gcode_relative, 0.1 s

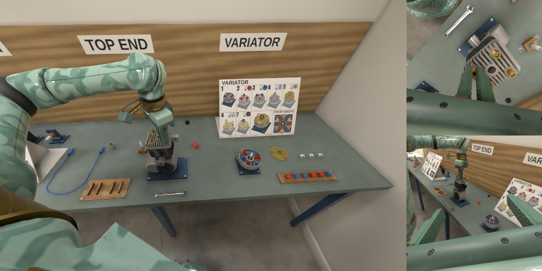R 353 -235 352, 25 96 -12, 91 -19 36, 110. L 394 299 224, 0 0 -100, 43 90 0, 9. Base. Camera 146 35 562, 65 30 -70, 43 -90 0

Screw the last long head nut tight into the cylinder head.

T2 G91 G1 X-0.4 Y-0.1 Z-0.1 A-0.1 B0.0 C-12.4 S0.2
